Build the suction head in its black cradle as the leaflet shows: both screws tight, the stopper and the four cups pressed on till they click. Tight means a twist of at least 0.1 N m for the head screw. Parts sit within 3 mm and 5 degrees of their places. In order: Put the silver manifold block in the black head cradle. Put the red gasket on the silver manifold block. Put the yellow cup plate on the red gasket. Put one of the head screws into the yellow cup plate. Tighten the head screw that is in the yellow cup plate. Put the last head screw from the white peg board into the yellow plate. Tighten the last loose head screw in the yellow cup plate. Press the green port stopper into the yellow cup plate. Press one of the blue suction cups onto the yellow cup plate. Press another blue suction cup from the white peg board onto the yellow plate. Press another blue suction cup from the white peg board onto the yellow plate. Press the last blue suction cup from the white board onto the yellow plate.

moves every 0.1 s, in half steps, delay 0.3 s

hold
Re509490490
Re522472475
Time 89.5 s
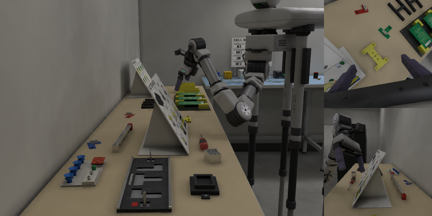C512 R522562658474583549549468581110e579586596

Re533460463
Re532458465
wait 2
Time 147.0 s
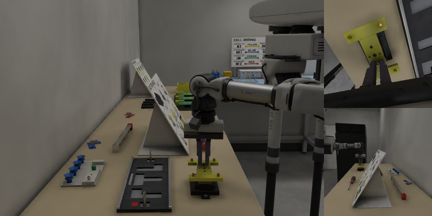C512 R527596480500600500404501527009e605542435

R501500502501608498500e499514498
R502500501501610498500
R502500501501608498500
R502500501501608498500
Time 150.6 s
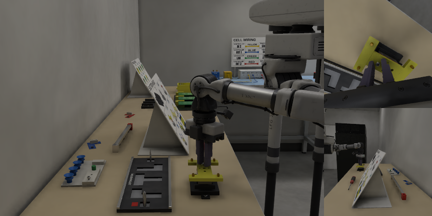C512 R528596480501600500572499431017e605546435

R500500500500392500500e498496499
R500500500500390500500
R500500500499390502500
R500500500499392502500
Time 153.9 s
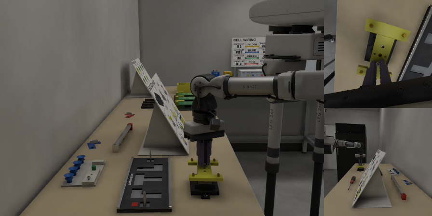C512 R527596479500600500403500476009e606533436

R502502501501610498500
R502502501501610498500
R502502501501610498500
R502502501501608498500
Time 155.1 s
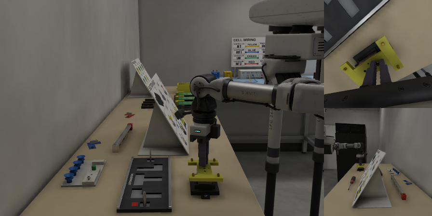C512 R527596480500600500560500580009e606543435

R502502499499610498500
R502502499499610498500e498518499
R502502501501610498500
R502502501501610498500
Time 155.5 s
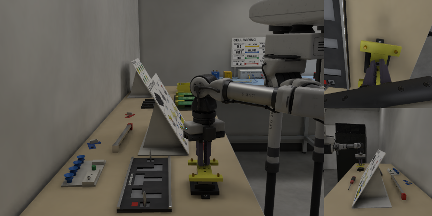C512 R527596480500600500599500512009e606545435

R502502501499610498500
R502502499499610498500
R502502499501608498500
R500502500501608498500
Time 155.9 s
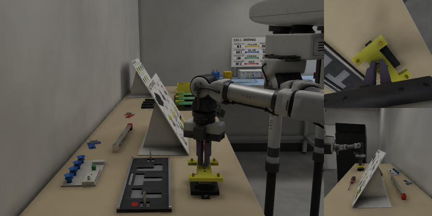C512 R527596480500600500576500436009e605547435

R500502500499610498500e496510499
R502502501498602499514
R502502501500564500507
hold
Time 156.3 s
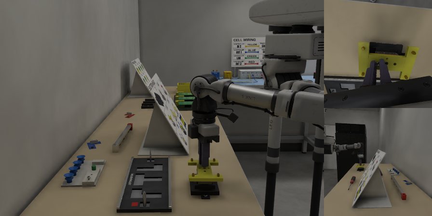C512 R527596480500600500506500400009e605549435

R500500500500504500500
hold
hold
hold
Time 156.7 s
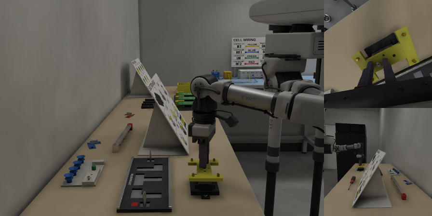C512 R528596480500600500467500405023e605549435

hold
R498500499500454500500
R498498499500408500500
R500498500500392500500e498498499
R500498500500392500500
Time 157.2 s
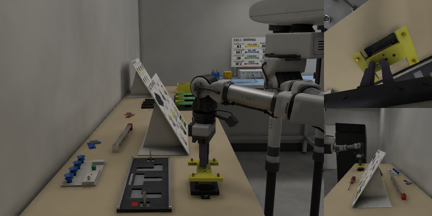C512 R528596480500600500480500402016e605549435

R500500500500392500500
R501500498499392502500
R500500500499392502500
R500500500500392500500
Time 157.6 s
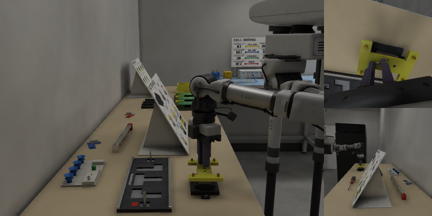C512 R527596480501600500549500413016e605548435

R500500500502392501500
R500500500499392502500e504496499
R500500500500392500500
R500500500500392500500
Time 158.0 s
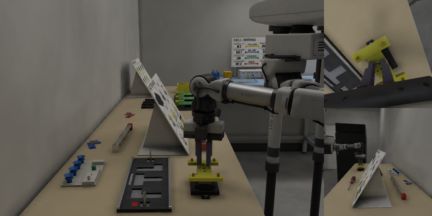C512 R527596480501600500597499476016e605545435

R500500500499390502500
R500500500499390502500
R500500500502392501500e502494501
R500500500500392500500
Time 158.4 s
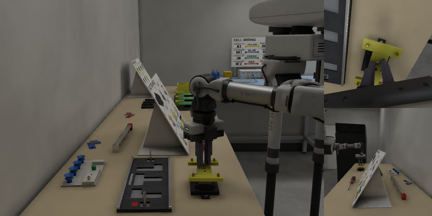C512 R527596480501600499578500563016e606542435

R500500500499392502500
R500500500499392502500
R500500500500392500500e500492500
R500500500500392500500
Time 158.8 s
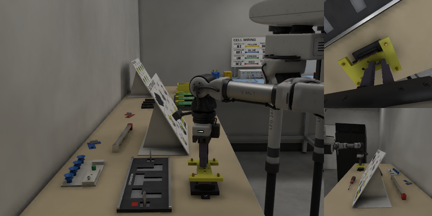C512 R527596480501600500508500600016e606540435

R500500500499392502500
R500500500499392502500
R500500500500392500500
R500500500500390500500
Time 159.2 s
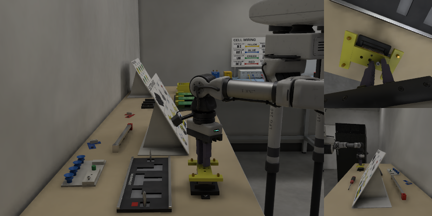C512 R527596480501600500441501580016e606538435

R500500500500390500500
R500500500499392502500e501488502
R500500500499392502500
R500500500500400500500
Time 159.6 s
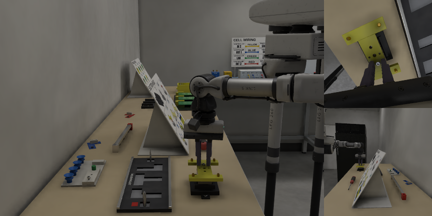C512 R527596480501600500400501501016e606533436

R500500500500438500500
R500500500500478500500
hold
R500500500500500500483
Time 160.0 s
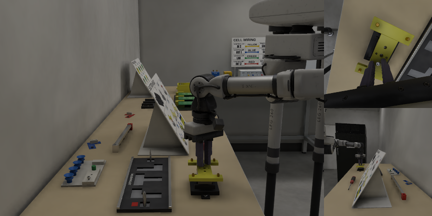C512 R527596480501600500420500441016e606530436

hold
hold
hold
hold
hold
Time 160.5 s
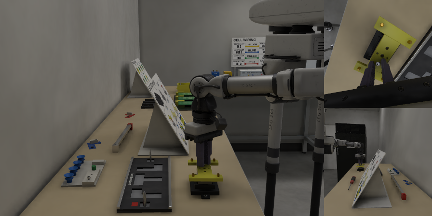C512 R527596480501600500422500437010e606530436

R500500500500546500500
R500500500500590500500
R500500500500606500500e501524496
R500500500501608498500
R500500500501610498500
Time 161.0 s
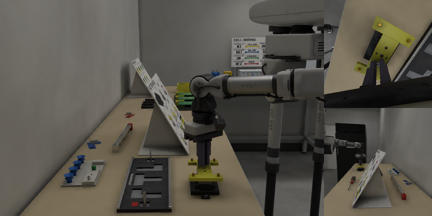C512 R527596480501600500414500448009e606530436

R502500501500608500500
R502500501500608500500e501524498
R502500501501608498500
R502500501501608498500
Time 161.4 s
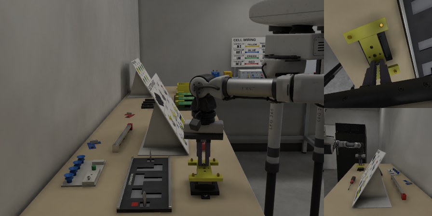C512 R527596480500600500407501536009e606535435

R502500501501608498500
R502500501501608498500
R502500501501608498500
R500500500501608498500e496516499
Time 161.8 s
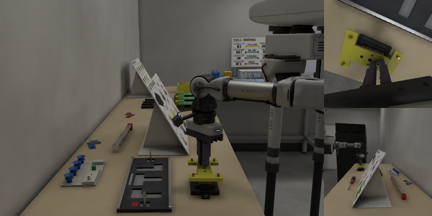C512 R527596480500600500462500593009e606539435

R500500500501610498500
R502500501501610498500
R502500501500608500500
R502500501500608500500
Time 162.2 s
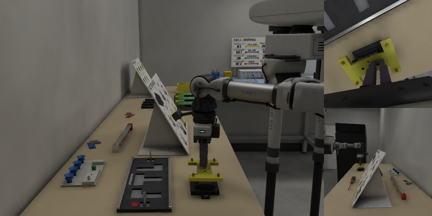C512 R527596480500600500542500591009e606542435

R500500500501608498500e494516500
R500500500501608498500
R502500501501608498500
R502500501500608500500
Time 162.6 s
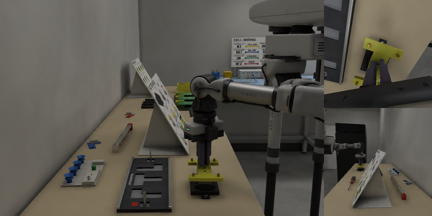C512 R527596480500600500595500531009e606545435

R500500500499608498500
R500500500499608498500
R500500500501610498500
R502500501500610500500e502512501
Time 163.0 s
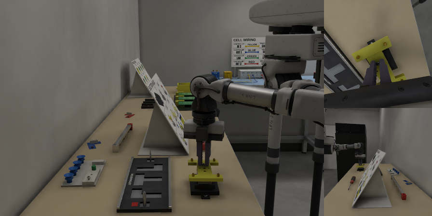C512 R527596480500600500588500452009e605546435

R500500500500608500500
R500500500501608498500
R500500500499600498514e499510498
R500500500500562500508
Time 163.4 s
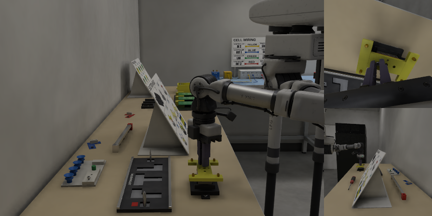C512 R527596480500600500525500403009e605548435

R500500500500522500500
R500500500500504500500
hold
hold
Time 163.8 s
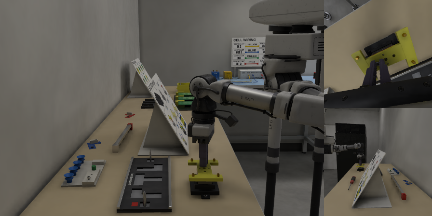C512 R527596480501600500469500405009e605550435

R500500500500454500500
R502498501499408502500
R502498501499392502500
R500498500500392500500
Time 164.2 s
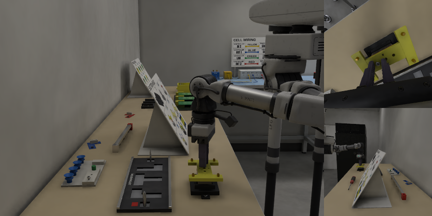C512 R527596480501600500467500406017e605550435

R500500500500392500500e496496501
R500500500500392500500
R500500500499392502500
R500500500499392502500
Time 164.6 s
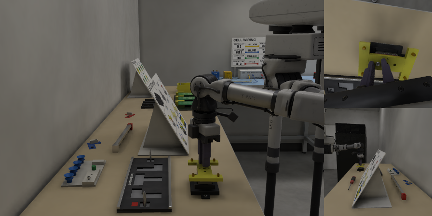C512 R528596480500600500540500408017e605547435

R500500500502392501500
R500500500502392501500
R500500500500392500500e500492500
R500500500500392500500
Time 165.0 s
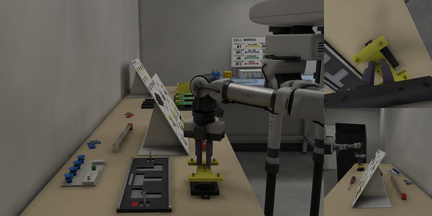C512 R528596480500600500597500476017e606545435

R500500500499392502500
R500500500499392502500
R500500500500392500500e500492500
R500500500500390500500
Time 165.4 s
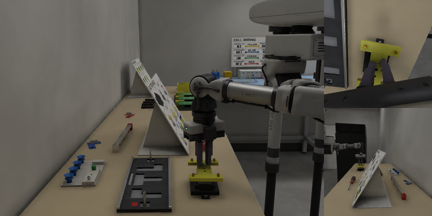C512 R528596480501600500584499554017e606542435

R500500500499390502500
R500500500499392502500
R500500500500392500500
R500500500500392500500e500494500
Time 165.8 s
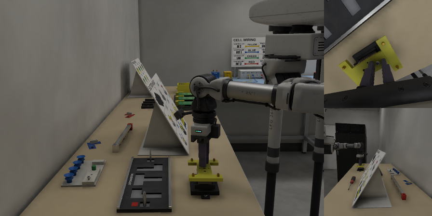C512 R528596480501600500518500598017e606540435

R500500500500392500500
R500500500499392502500
R500500500499392502500
R500500500500392500500
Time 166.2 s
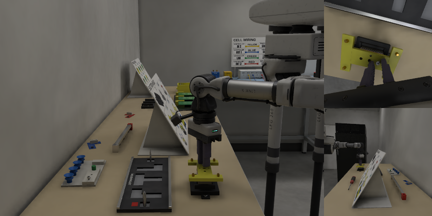C512 R528596480501600500441501580017e606537435

R500500500500392500500
R500500500499392502500
R500500500499392502500e501486502
R500500500500398500500
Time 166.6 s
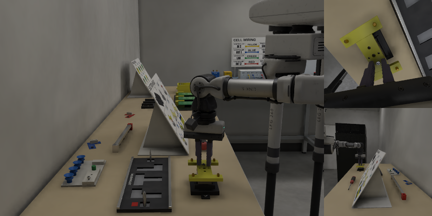C512 R528596480501600500401501512017e606533436

R500500500500436500500
R500500500500478500500
hold
R500500500500500500483
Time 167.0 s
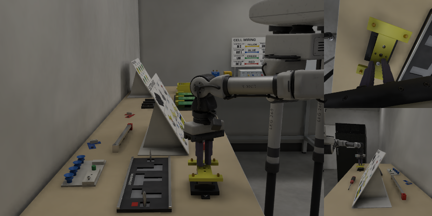C512 R528596480500600500416500445017e606530436

hold
hold
hold
hold
hold
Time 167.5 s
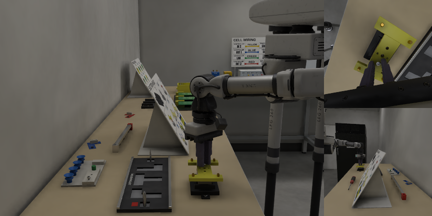C512 R528596480500600499422500437012e606530436

hold
hold
R502500501501546498500
R502500501501592498500
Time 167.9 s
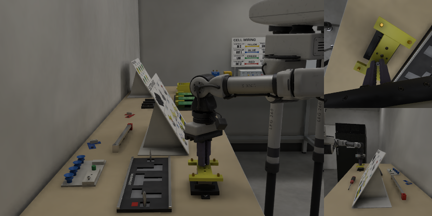C512 R527596480500600499422500437009e606530436

R502500501501608498500
R502500501501608498500e499528496
R501500502501610498500
R499500502502610499500
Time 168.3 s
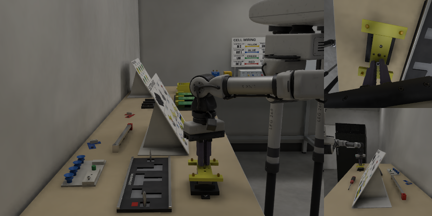C512 R527596479500600499401500485009e606532436

R502500501502610499500
R502500501500610500500
R502500501500610500500
R502500501501610498500
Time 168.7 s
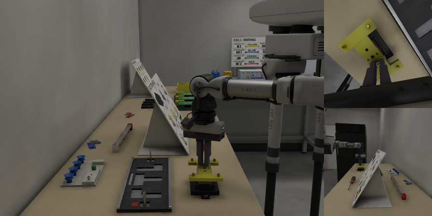C512 R527596480500600500422500562009e606536435

R502500501501610498500e494520500
R502502501501610498500
R500502500501610498500
R500502500501608498500
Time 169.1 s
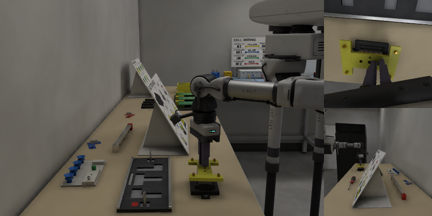C512 R528596480500600500492500600009e606539435

R500502500501608498500
R502502501501608498500e498516499
R502500501501610498500
R502500501501610498500
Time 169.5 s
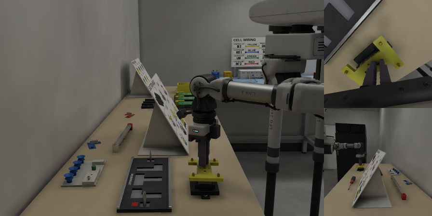C512 R527596480500600500567500574009e606542435

R502502501501608498500
R502500501501608498500
R502500501501608498500e498514499
R502502501501608498500
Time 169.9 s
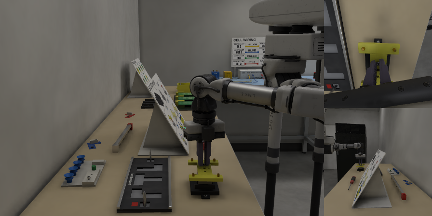C512 R527596480500600499600500501009e606544435

R502502501501608498500
R502502501501608498500
R502502501501608498500
R502502501501610498500e496514501
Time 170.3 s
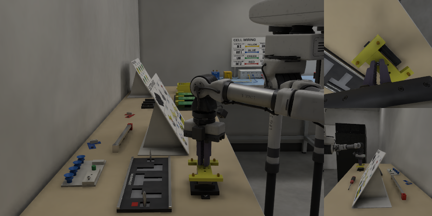C512 R527596480500600500569500428009e606547435

R502502501499610498500
R500502500501600498515
R502502501500562500508
R502500501500522500500
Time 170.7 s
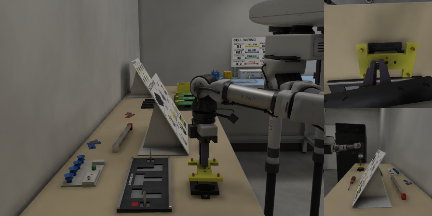C512 R527596480500600500494500400009e605549435

hold
hold
hold
hold
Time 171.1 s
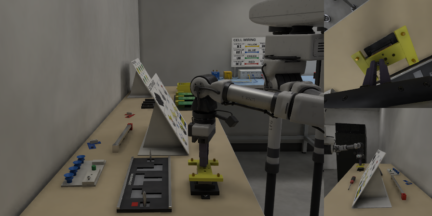C512 R528596480500600500467500406014e605550435

hold
R498500499500476500500
R498500499500434500500
R500500500500404500500
R500498500500394500500e500496500
R500498500499392502500
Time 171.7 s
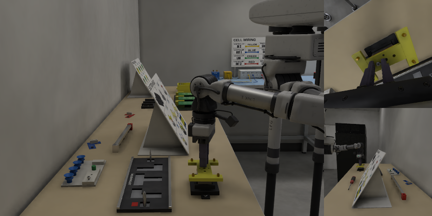C512 R527596480501600500481500402017e605549435

R500500500499392502500
R500500500500392500500
R500500500500392500500
R500500500500392500500e502494499
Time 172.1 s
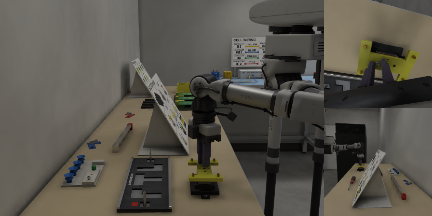C512 R527596480500600500556500417017e605547435

R500500500500392500500
R500500500499392502500
R500500500499392502500
R500500500501392502500
